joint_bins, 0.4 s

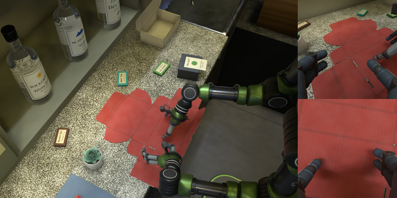R joints -18 4 81 41 -69 74, 523 -17 33, 36 6 -93, 27 -96 4, 99, tips 0 -59 145, 12 56 146, -12 57 147. L joints 16 -12 98 61 -89 13, 499 158 124, 75 -39 -53, -53 -84 -12, 76, tips 0 47 146, 12 -46 147, -12 -46 147. Torso joints 824. Base. Camera 253 672 1287, 27 -51 -82, -88 -47 0

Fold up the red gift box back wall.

132 131 122 137 96 76 209 128 127 128 128 130 128 128 130 128 146 158 86 160 111 154 143 128 127 128 128 129 128 128 129 128 128 128 128 128
